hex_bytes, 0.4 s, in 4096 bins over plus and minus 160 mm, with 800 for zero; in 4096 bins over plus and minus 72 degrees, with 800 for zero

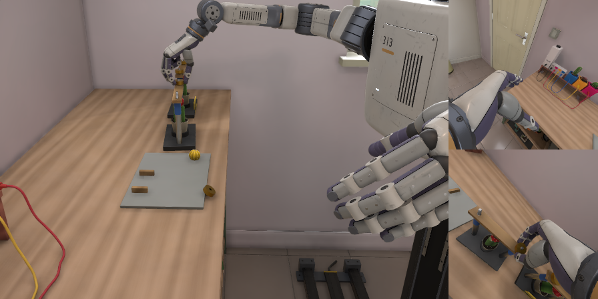R -139 345 1260, 0 100 0, -97 0 -24, 21, tips 17 27 124, 24 63 125, 6 64 125, -10 43 56, -22 42 51. L 134 188 360, -66 62 43, 54 -1 84, 96, tips 15 12 123, 21 -106 124, 4 -106 125, -13 -107 122, -28 -104 102. Base. Camera 513, 0 42 91, 100 0 0

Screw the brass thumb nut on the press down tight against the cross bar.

800800800800800800F107F18047F8800800800800800800800800800800800800800800800800800800000800800800800800800800800800800800800800800800800800800
